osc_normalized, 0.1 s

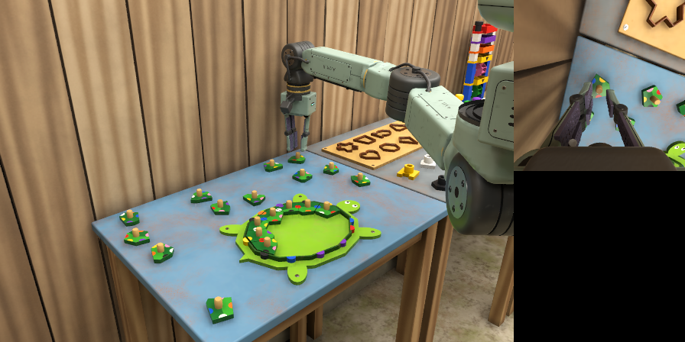R 867 -255 53, 0 0 -100, -94 -34 0, 23. Base. Camera 28 551 497, 72 -56 -41, -63 -78 -3

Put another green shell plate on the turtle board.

[0.003, -0.003, -0.045, 0.000, 0.000, 0.000, 0.62, 0.000, 0.000, 0.000]
